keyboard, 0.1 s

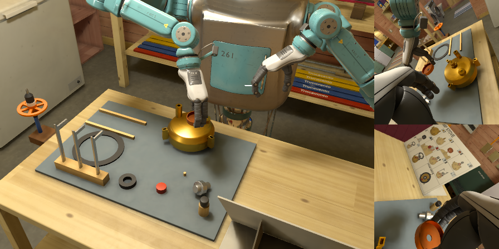R 38 620 789, 0 100 0, 20 0 -98, 49, tips 15 11 124, 21 76 125, 4 76 125. L 248 565 850, 0 100 0, 98 0 22, 71, tips 15 -4 125, 21 -90 125, 4 -90 126. Base. Camera 792, 1 64 77, 100 -1 0

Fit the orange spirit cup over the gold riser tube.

R> a3 f4 w21 q1 x15
